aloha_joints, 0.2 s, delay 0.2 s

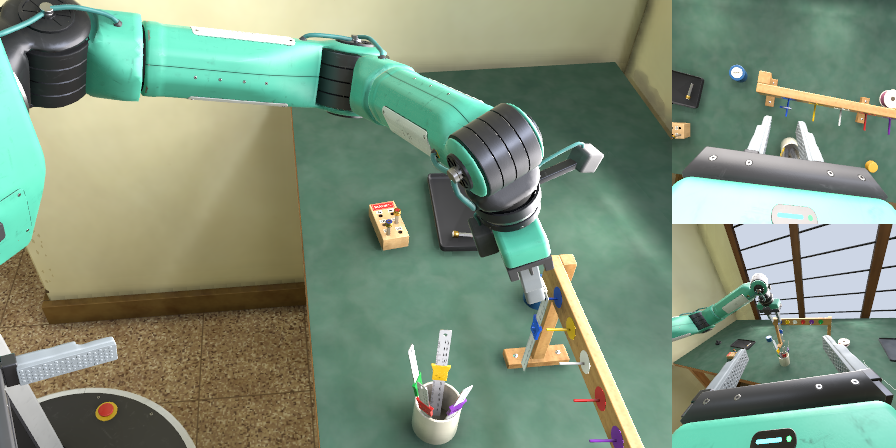R joints 78 58 -75 136 43 -24 -135, 502 -50 1176, 50 85 -15, 86 -50 1, 110. L joints 67 47 -53 92 -126 105 71, 684 382 1030, 26 22 -94, 64 -77 0, 37. Torso joints 642. Camera 797 -194 1645, -40 60 -70, 83 55 0
[1.177, 0.825, -0.920, 1.614, -2.190, 1.825, 1.237, 0.34, 1.357, 1.020, -1.304, 2.377, 0.755, -0.416, -2.349, 1.00, 0.642]

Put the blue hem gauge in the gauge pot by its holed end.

[1.152, 0.819, -0.934, 1.566, -2.213, 1.765, 1.205, 0.34, 1.357, 1.020, -1.304, 2.377, 0.755, -0.416, -2.349, 1.00, 0.642]
